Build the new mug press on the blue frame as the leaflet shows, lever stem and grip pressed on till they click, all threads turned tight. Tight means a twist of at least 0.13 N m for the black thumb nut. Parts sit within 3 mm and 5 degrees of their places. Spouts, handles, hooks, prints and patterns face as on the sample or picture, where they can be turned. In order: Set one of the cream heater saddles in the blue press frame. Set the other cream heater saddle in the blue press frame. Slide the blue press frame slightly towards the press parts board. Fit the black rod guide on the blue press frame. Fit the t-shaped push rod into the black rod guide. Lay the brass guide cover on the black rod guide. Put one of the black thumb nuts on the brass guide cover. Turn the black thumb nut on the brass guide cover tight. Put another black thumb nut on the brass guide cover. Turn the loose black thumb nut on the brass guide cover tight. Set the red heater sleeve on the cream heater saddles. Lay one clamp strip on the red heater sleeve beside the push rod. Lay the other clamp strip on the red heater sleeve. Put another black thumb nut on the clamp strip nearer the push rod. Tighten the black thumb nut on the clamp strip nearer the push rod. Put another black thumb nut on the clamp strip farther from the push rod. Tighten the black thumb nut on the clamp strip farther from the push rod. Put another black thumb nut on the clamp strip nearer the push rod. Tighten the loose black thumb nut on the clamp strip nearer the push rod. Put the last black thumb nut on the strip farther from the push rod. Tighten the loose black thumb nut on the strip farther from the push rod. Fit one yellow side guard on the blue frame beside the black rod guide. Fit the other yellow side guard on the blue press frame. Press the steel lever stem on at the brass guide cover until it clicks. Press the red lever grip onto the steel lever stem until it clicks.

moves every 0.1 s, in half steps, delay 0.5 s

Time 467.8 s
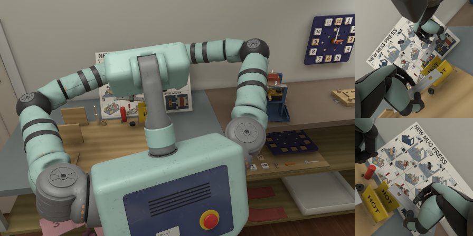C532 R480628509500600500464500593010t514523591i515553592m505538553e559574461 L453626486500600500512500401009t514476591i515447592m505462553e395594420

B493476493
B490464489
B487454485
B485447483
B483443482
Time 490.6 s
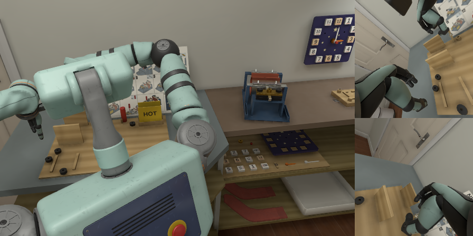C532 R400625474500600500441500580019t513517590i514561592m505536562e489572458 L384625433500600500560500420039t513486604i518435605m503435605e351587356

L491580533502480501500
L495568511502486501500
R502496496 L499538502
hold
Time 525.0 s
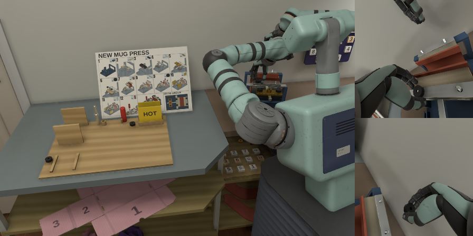C532 R607616577500600500462500593017t513523605i518554605m503552605e684573523 L589635541500600500550500413034t513484605i518438605m504437605e532592488

L502504496e496520505
L500502496t500494500i500505500m500505500
L499500497t500495500i500505500m500505500
Lt500495500i500505500m500505500
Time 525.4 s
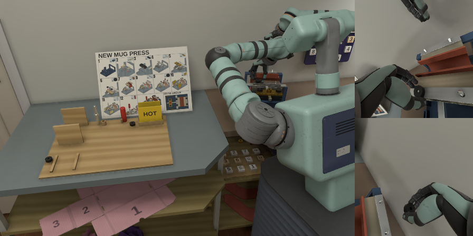C532 R607616577500600500462500593017t513523605i518554605m503552605e684573523 L588635541500600499554499416034t513484605i518438605m504437605e534589488

Lt500500499i500505500m499500500
Lt500490497i500505498m500503498
L499498497500508500500t501481493i499510496m500506497
L500498496500548500500t502477492i499512495m500507497
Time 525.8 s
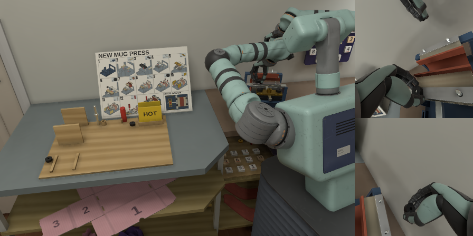C532 R607616577500600500462500593017t513523605i518554605m503552605e684573523 L589636541501600500553500415022t513478605i518443605m504443605e533591488

L498496495500590500500t501482494i499509497m500505498
L495496496500606500500t500482494i500512496m501507498
L497496497500610500500t498480493i500513496
L497496497500612500500t495479492i500515495m501508497
L497496497503604499500t492480492e484574491
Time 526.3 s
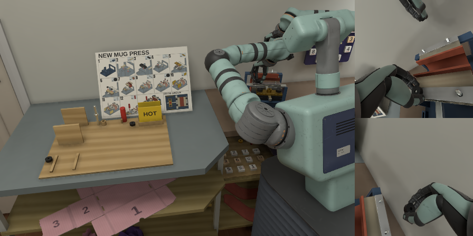C532 R607616577500600500462500593017t513523605i518554605m503552605e684573523 L589636541500600500551500414018t513476604i518446605m503445605e533592488

L497496497503564499500
Lt489481492
L499496497
L499496497498502499500t487482492
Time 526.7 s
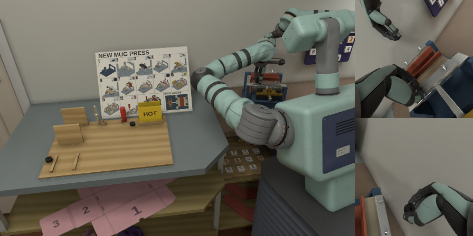C532 R607616577500600500462500593017t513523605i518554605m503552605e684573523 L589636541500600499478499402014t520472604i518446605m503446605e519610485

hold
Lt486482492
Lt491486495i498510496m501505498
Lt496496499i499503499m501502499
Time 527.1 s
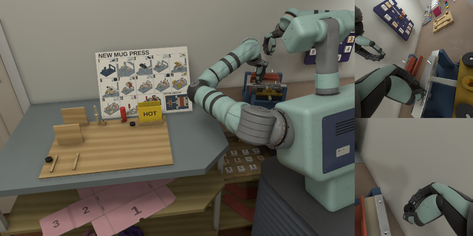C532 R607616577500600500462500593017t513523605i518554605m503552605e684573523 L589636541500600501435501424012t522471603i518446605m503448604e517619484

Lt500501500i500499500m500499500
Lt500501500i501499500
Lt499502500i501499500m500498500
Lt498502500i500498500m500497500
Lt497507500i500495500m500494500
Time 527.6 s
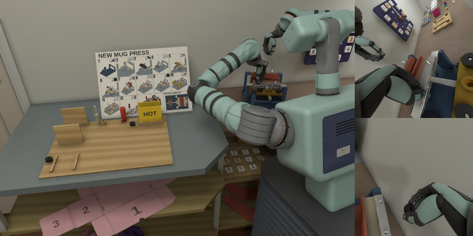C532 R607616576500600500462500593017t513523605i518554605m503552605e684573523 L589636541501600500434501425011t521471603i519447605m502447604e517620484

Lt493511500i499492500m501492500
Lt491511500i499495500m501495500
Lt493506501m501497501
Li499500500
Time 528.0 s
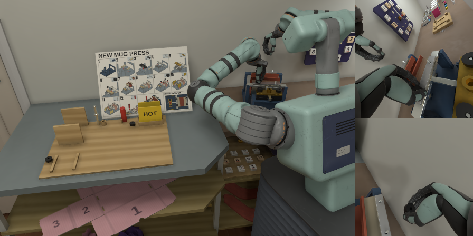C532 R607616577500600500462500593017t513523605i518554605m503552605e684573523 L589636541501600500434501425016t523473604i519444605m502445605e517619484

hold
Lt499499500
hold
hold
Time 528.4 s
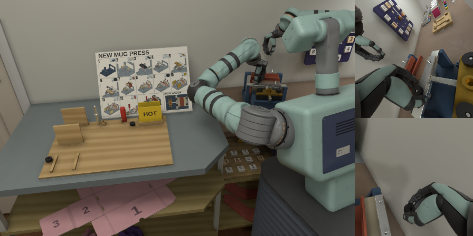C532 R607616577500600500462500593017t513523605i518554605m503552605e684573523 L588636541501600500434500425033t516483604i519438605m503438605e517619484

R476510491500488500500 L497476497
R452526485500474500500 L490456493
R442538482499464502500 L460456482
R442546482499460502500 L431466468
R462548487500470500500 L416478462
R484544492502482501500 L410488461
R495524496 L418490462
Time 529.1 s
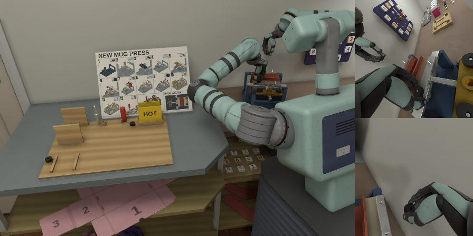C532 R605617576500600500459500591017t513523605i518554605m503552605e683573524 L588634541501600500434500425034t513484604i518438605m503437606e517618484

R502506496499498502500 L433490469e459508459
R503498497t502512497i499493498m501496498e495500502 L460492482499500502500e480508477
hold
hold
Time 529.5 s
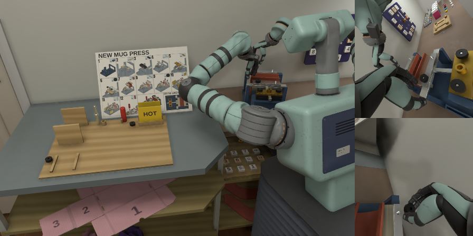C532 R594627573500600500437500577017t513523605i518554605m503552605e678579528 L575627536501600500434501425034t513484604i518438605m503437606e507614477

hold
hold
hold
R501500498501500498500
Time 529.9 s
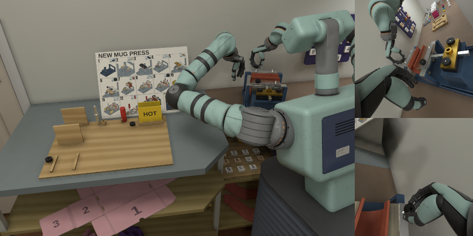C532 R593631573500600500434500575017t513523605i518554605m503552605e679581529 L561626530501600501434501425034t513484604i518438605m503437606e497615468

R502502501
R500504500501508498500
R501504498500516500500
R502502496502526501500
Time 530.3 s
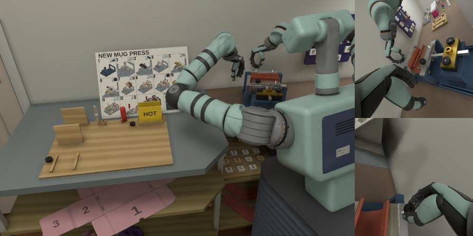C532 R593631573499600500434500575018t514523605i518554605m504552605e679580529 L561626530500600500434500425034t513484604i518438605m503437606e498615468

R502500496502532501500
R499500497500536500500 L500496496
R499502497500536500500
R501502498500536500500
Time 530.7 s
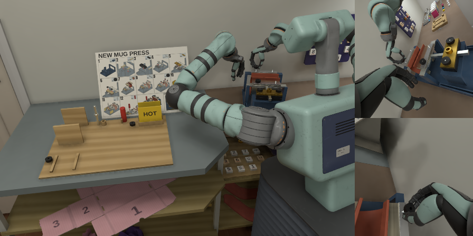C532 R593632574501600500437500578018t514523605i518554605m504552605e678580529 L561626530500600500434500425034t513484604i518438605m503437606e498615468

R501502498501534498500
R501500498503520499500
Rt500512496i500492498m500498499
R501498498500500500500
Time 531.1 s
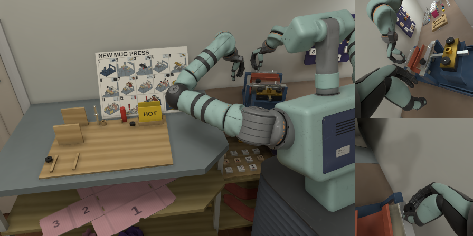C532 R593633573500600500459500591018t514523605i518554605m504552605e675578529 L561625530500600500434500425034t513484604i518438605m503437606e498615468

hold
hold
R501500498
R501502498500504500500
